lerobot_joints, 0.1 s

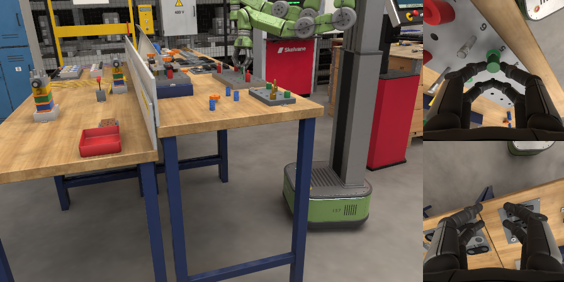R joints 26 8 86 23 108 161 -8, 511 -407 1070, 0 0 -100, 0 100 0, 36, tips 18 -26 146, 18 26 147, -18 26 147, -18 -26 147. L joints -25 -8 74 42 38 -136 43, 514 55 947, 10 19 -98, -87 49 0, 18, tips 18 16 146, 18 -18 146, -18 -6 142, -18 5 142. Torso joints 747. Base. Camera 666 1796 1225, 1 -93 -37, -100 0 -4
{"right_j1.pos": 26.0, "right_j2.pos": 8.1, "right_j3.pos": 86.1, "right_j4.pos": 23.1, "right_j5.pos": 108.4, "right_j6.pos": 161.1, "right_j7.pos": -7.6, "right_grip.pos": 28, "right_thumb_x.pos": 18.4, "right_thumb_y.pos": -26.0, "right_thumb_z.pos": 146.5, "right_index_x.pos": 18.4, "right_index_y.pos": 25.6, "right_index_z.pos": 146.7, "right_middle_x.pos": -18.4, "right_middle_y.pos": 25.6, "right_middle_z.pos": 146.7, "right_ring_x.pos": -18.4, "right_ring_y.pos": -25.6, "right_ring_z.pos": 146.7, "left_j1.pos": -24.8, "left_j2.pos": -7.9, "left_j3.pos": 74.5, "left_j4.pos": 41.7, "left_j5.pos": 38.1, "left_j6.pos": -135.8, "left_j7.pos": 42.5, "left_grip.pos": 14, "left_thumb_x.pos": 18.4, "left_thumb_y.pos": 16.1, "left_thumb_z.pos": 146.3, "left_index_x.pos": 18.4, "left_index_y.pos": -17.7, "left_index_z.pos": 146.2, "left_middle_x.pos": -18.4, "left_middle_y.pos": -6.1, "left_middle_z.pos": 142.1, "left_ring_x.pos": -18.4, "left_ring_y.pos": 5.1, "left_ring_z.pos": 142.3, "t1.pos": 747.0, "forward.pos": 0.0, "left.pos": 0.0, "turn_left.pos": 0.0}

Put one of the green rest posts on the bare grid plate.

{"right_j1.pos": 26.0, "right_j2.pos": 8.1, "right_j3.pos": 86.1, "right_j4.pos": 23.1, "right_j5.pos": 108.4, "right_j6.pos": 161.1, "right_j7.pos": -7.6, "right_grip.pos": 28, "right_thumb_x.pos": 18.4, "right_thumb_y.pos": -25.9, "right_thumb_z.pos": 147.0, "right_index_x.pos": 18.4, "right_index_y.pos": 25.9, "right_index_z.pos": 146.7, "right_middle_x.pos": -18.4, "right_middle_y.pos": 25.9, "right_middle_z.pos": 146.7, "right_ring_x.pos": -18.4, "right_ring_y.pos": -25.9, "right_ring_z.pos": 146.8, "left_j1.pos": -24.9, "left_j2.pos": -8.1, "left_j3.pos": 73.9, "left_j4.pos": 42.1, "left_j5.pos": 37.6, "left_j6.pos": -135.0, "left_j7.pos": 42.1, "left_grip.pos": 2, "left_thumb_x.pos": 18.4, "left_thumb_y.pos": 0.3, "left_thumb_z.pos": 139.8, "left_index_x.pos": 18.4, "left_index_y.pos": 5.4, "left_index_z.pos": 136.7, "left_middle_x.pos": -18.4, "left_middle_y.pos": 4.7, "left_middle_z.pos": 137.0, "left_ring_x.pos": -18.4, "left_ring_y.pos": -5.9, "left_ring_z.pos": 137.0, "t1.pos": 747.0, "forward.pos": 0.1, "left.pos": 0.0, "turn_left.pos": 0.0}
